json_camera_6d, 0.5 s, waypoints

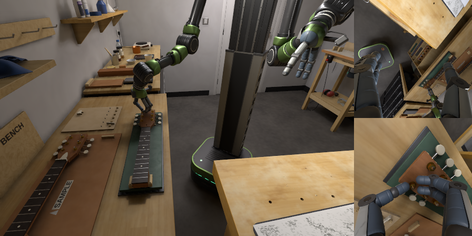R -183 -36 968, 14 87 48, 78 21 -59, 12, tips 0 -15 129, 12 14 130, -12 15 131. L 401 -152 588, -22 89 40, -78 8 -62, 126, tips 0 75 145, 12 -74 147, -12 -74 147. Base. Camera 557, -2 -83 -56
{"right": {"position": [-0.183, -0.036, 0.968], "rotation": [0.612, -0.454, 0.648, 0.779, 0.206, -0.592], "gripper": 0.012, "thumb": [0.000, -0.015, 0.129], "index": [0.012, 0.014, 0.130], "middle": [-0.012, 0.015, 0.131]}, "left": {"position": [0.401, -0.152, 0.588], "rotation": [0.584, 0.445, -0.679, -0.782, 0.083, -0.618], "gripper": 0.126, "thumb": [0.000, 0.075, 0.145], "index": [0.012, -0.074, 0.147], "middle": [-0.012, -0.074, 0.147]}, "base": [0.000, 0.000, 0.000]}

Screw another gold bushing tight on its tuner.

{"right": {"position": [-0.185, -0.036, 0.970], "rotation": [0.298, -0.531, 0.793, 0.942, 0.032, -0.333], "gripper": 0.012, "thumb": [0.000, -0.015, 0.129], "index": [0.012, 0.014, 0.130], "middle": [-0.012, 0.014, 0.130]}, "left": {"position": [0.401, -0.152, 0.588], "rotation": [0.584, 0.445, -0.679, -0.782, 0.084, -0.617], "gripper": 0.126, "thumb": [0.000, 0.075, 0.145], "index": [0.012, -0.074, 0.147], "middle": [-0.012, -0.074, 0.147]}, "base": [0.000, 0.000, 0.000]}
